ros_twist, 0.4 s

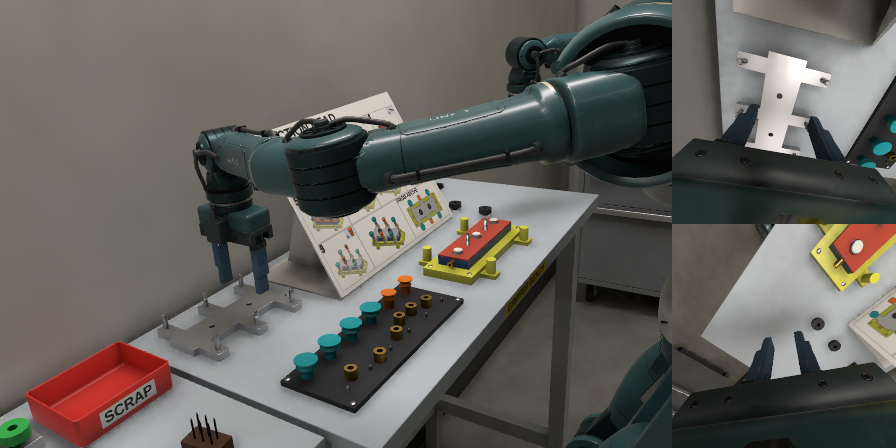R 356 -321 122, 0 0 -100, 55 83 0, 30. L 577 294 64, -1 0 -100, -100 3 1, 69. Base. Camera -67 893 468, 57 -75 -35, -81 -58 -8

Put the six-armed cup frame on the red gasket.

right_twist: {linear: {x: 0.000, y: 0.000, z: 0.000}, angular: {x: 0.00, y: 0.00, z: 0.00}}
right_gripper: {position: 0.030}
left_twist: {linear: {x: 0.019, y: 0.008, z: -0.011}, angular: {x: 0.00, y: 0.00, z: 0.00}}
left_gripper: {position: 0.069}
cmd_vel: {linear: {x: 0.000, y: 0.000}, angular: {z: 0.000}}
